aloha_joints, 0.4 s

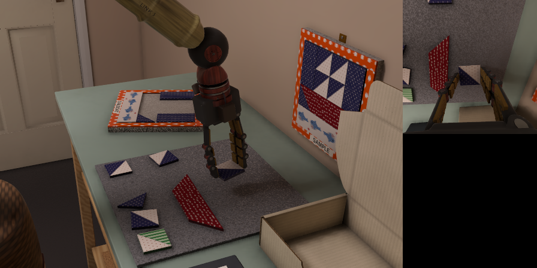R joints 6 10 30 90 -1 41 73, 632 -62 87, 16 -3 -99, 97 21 15, 56. Torso joints 119. Base. Camera 271 -937 653, 29 84 -46, 95 -32 0
[0.100, 0.171, 0.518, 1.577, -0.015, 0.711, 1.273, 0.42, 0.119, 0.000, 0.000, 0.000]

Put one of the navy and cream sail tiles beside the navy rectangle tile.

[0.023, 0.044, 0.561, 1.681, -0.003, 0.507, 1.092, 0.35, 0.119, 0.000, 0.000, 0.000]
